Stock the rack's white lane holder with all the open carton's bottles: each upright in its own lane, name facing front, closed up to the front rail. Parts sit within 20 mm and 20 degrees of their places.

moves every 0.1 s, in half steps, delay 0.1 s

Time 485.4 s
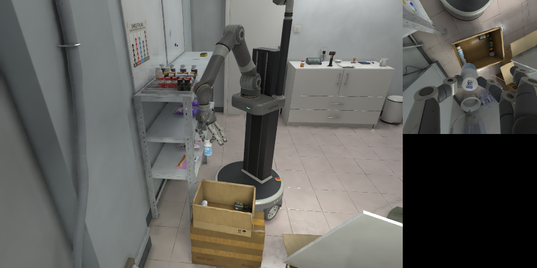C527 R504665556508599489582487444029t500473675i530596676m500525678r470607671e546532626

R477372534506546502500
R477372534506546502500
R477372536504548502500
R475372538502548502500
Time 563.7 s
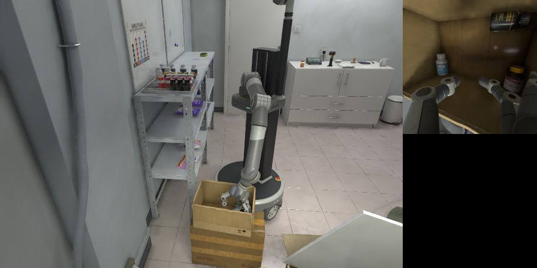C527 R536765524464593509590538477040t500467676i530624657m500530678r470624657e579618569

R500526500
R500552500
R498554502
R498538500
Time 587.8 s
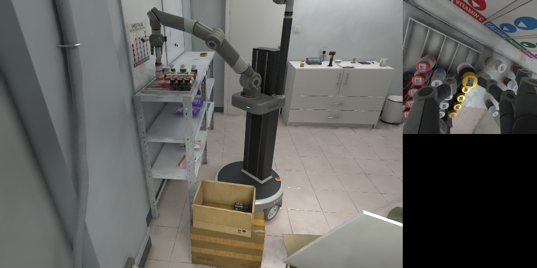C527 R423573684492596527475472593031t500471676i530602673m500525678r470597675e518541645

R495512566
R496540544
R499558518i500497501r500499500
R500562504e508500471
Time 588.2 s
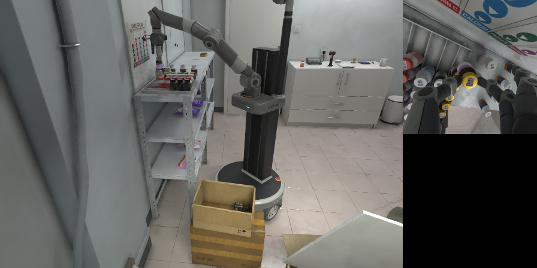C527 R422575696493596527475473593031t500471676i530599675m500525678r470595676e516541650

R500562500
R500560500i500498501
R502542498
R502518498
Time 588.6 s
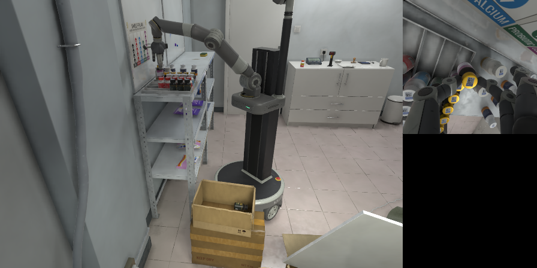C527 R422589696493596527475472593031t500471676i530596676m500525678r470594676e518541645

hold
hold
hold
hold
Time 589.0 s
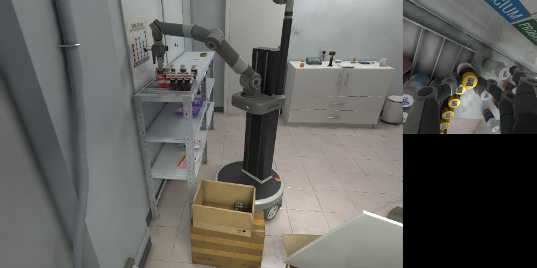C527 R422591696493596527475472593031t500471676i530595676m500525678r470594676e518541643

hold
hold
hold
hold
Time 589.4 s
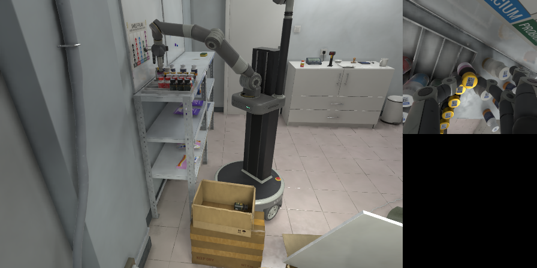C527 R422591696493596527475472593031t500471676i530595676m500525678r470594676e518541643

R498500498502500498500
R498502496506500498500
R498502494508502499500
R498502494508502499500
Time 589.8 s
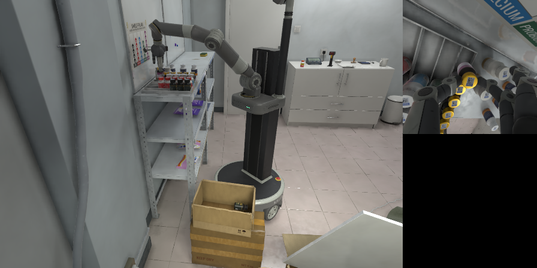C527 R422592696493596529475470592031t500471676i530595676m500525678r470594676e518542643

R498502494506500496500
R498502496506500496500
R498502496508500499500
R498502494508500499500
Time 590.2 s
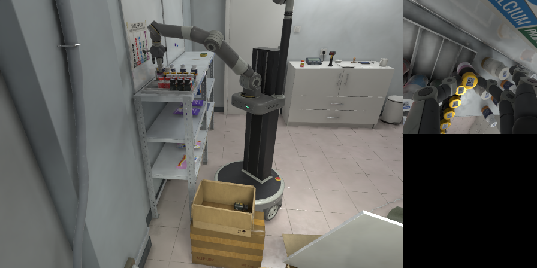C527 R421592695495594534475466591031t500471676i530595676m500525678r470594676e517544640

R499502492506500498500
R498502496506500498500
R500508498504500498500
R500514498
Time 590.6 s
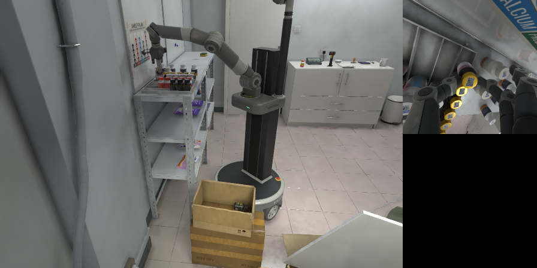C527 R421593694496592539475461589031t500471676i530595676m500525678r470594676e517545638

R499516492
R499514488
R500514494494500502500
R503516508488500501500
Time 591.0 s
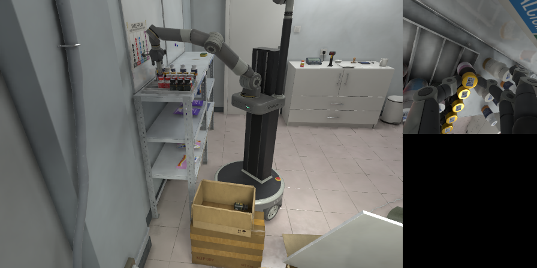C527 R421596692497592539474461588031t500471676i530595676m500525678r470594676e517545636

R506516523478500502500
R508514525474500504500
R506506521480500504500
R503504510
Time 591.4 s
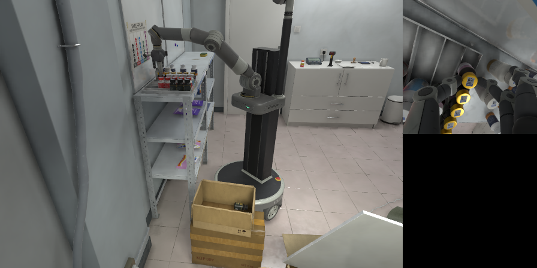C527 R421599695496596529475471592030t500471676i530595677m500525678r470594676e517543642

R502502502496500502500
hold
R502500500500500500500
hold
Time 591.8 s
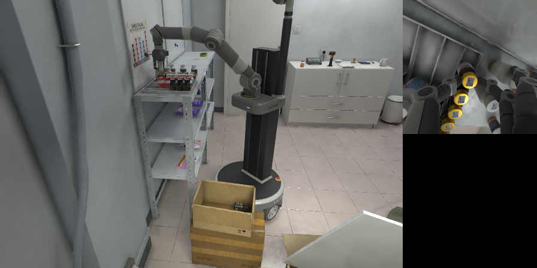C527 R422600696494597521475478594030t500471676i530595677m500525678r470594676e517542644

Rt500506498m500492498
Rt500502499m500497499
Rt500499500m500501500
Rt500498500m500502500
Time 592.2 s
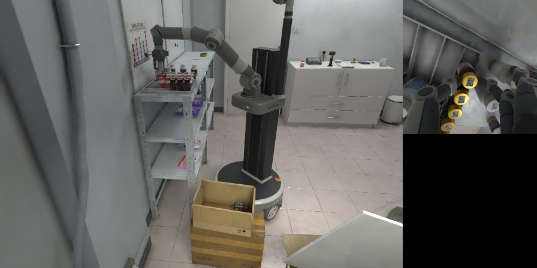C527 R422600696494597522475477594031t500471676i530595677m500525678r470594676e517542644

Rt500497500m500503500
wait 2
Rt500499500
R500496500t500501500
R500472502t500501500
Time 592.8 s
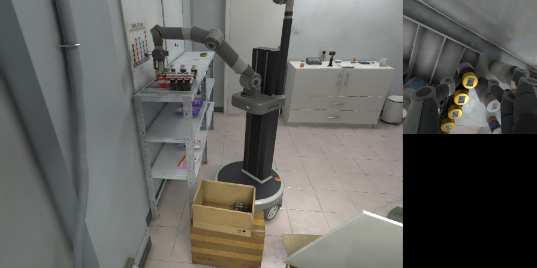C527 R422600696494597522475477594038t500467676i530595677m500529678r470594676e517542644

R502446498
R510434481498498498500i500502499m500501500r500502499
R522438456498494496500i500516491r500515492
R538462421496490494500t500499500i500519489m500501500r500520489
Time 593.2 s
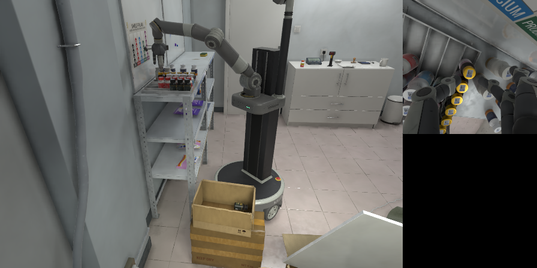C527 R424589694495598521474478594038t500468676i530596676m500529678r470595676e518541646

R555486394495488492500i500519488m500501500r500520488
R564498383493486489500i500515489r500516489
R568502383493484489500i500512491r500511491
R569502385493484489500r500507494e569470467
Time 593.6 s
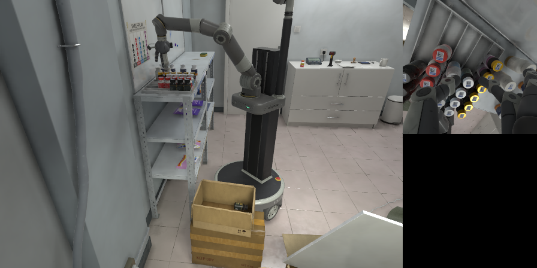C527 R435585671498599517463483592039t500467676i530618662m500530678r470619662e530533639

R569502385493484489500i500504497
R570504383493486489500i500501499
R571504387493486489500r500501499
R573502387493484489500
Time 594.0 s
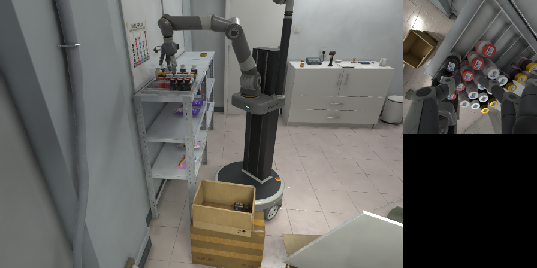C527 R449586649501599513454489588040t500467676i530624657m500530678r470624658e546527634

R573502387491484491500i500502498
R571504387491484491500
R571504387493484491500
R571508385493486491500
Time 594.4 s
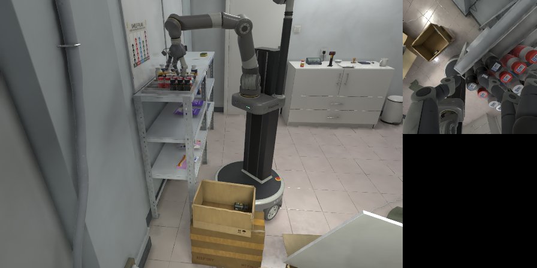C527 R466586622506600507442498581040t500467676i530623659m500530678r470624657e558522635

R571512387491486491500e529498490
R567522391489484491500
R565536393491484491500
R558556398491484493500
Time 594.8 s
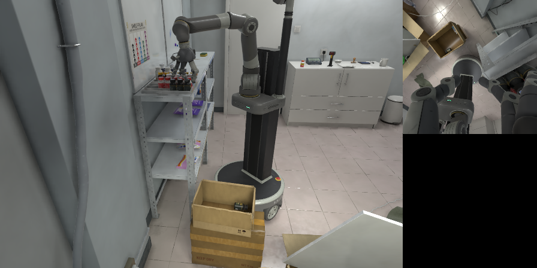C527 R482590597511599502433506574040t500467676i530623659m500530678r470624657e565521634

R554572404491484493500
R549586416489486493500
R542596423488486495500
R537606437488484497500
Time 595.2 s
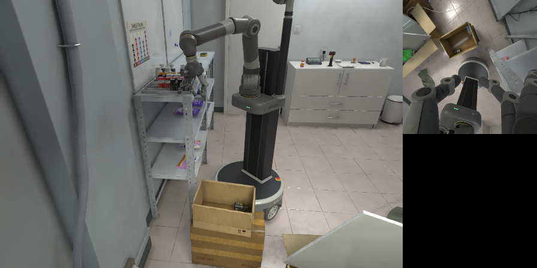C527 R494607577517599497425514565040t500467676i530623659m500530678r470624657e567523628

R530616446488486497500
R526622454488486497500e494528451
R523622458488486497500e490532449
R523622458488486497500e484534451
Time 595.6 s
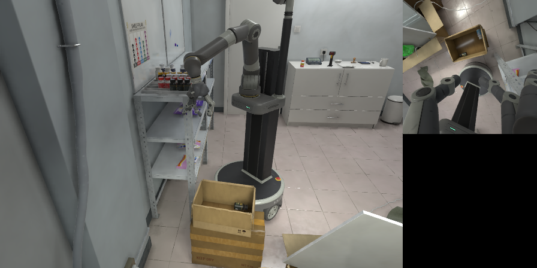C527 R501632565521598493419521554040t500467676i530623659m500530678r470624657e566529618

R521622460488486497500e480538450
R523624460488488497500e478542448
R523624460488488499500e476548450
R523624460488488499500e476552450
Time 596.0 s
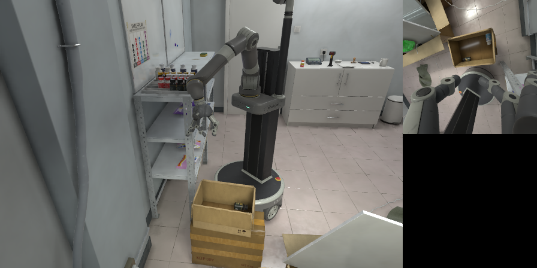C527 R506659555525596488414528543040t500467676i530623659m500530678r470624657e561538606

R525624460488488499500
R525624460488488499500
R525624460488490499500
R525622460488490501500
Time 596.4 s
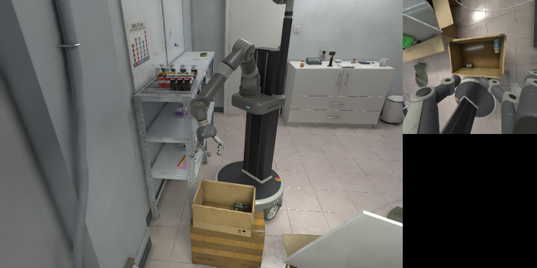C527 R513686546529594484411533532040t500467676i530623659m500530678r470624657e555551595

R525622460488490501500e471578458
R525624460488490499500e469586461
R523624462488490499500e465592467
R519620467490492501500e468590473
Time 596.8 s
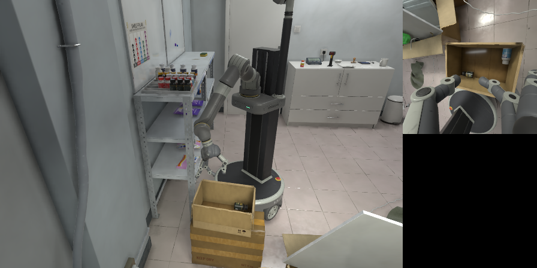C527 R519713536532592480409537521040t500467676i530623659m500530678r470624657e548569585

R516614475492494501500e472590478
R509606485494496502500e475586484
R500600494e479582488
R498592500e481578492
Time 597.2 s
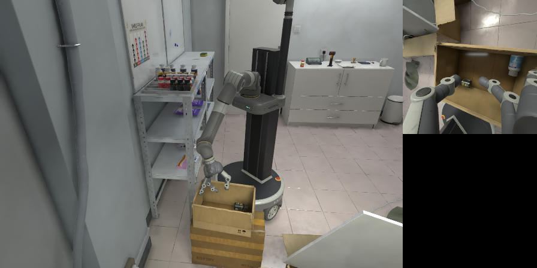C527 R522738531534591477409538515040t500467676i530623659m500530678r470624657e542589580

R498590502e482576497
R496590502e484582499
R492588503
R479570506
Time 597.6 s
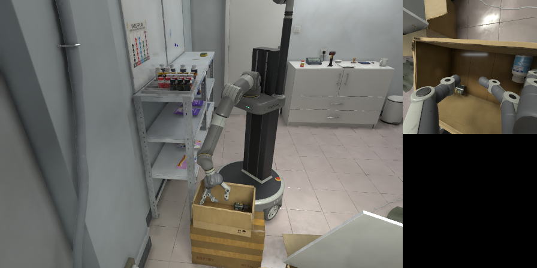C527 R522757531534591477409538515040t500467676i530623659m500530678r470624657e539607579

R469548508
R475524508
R490508505
hold
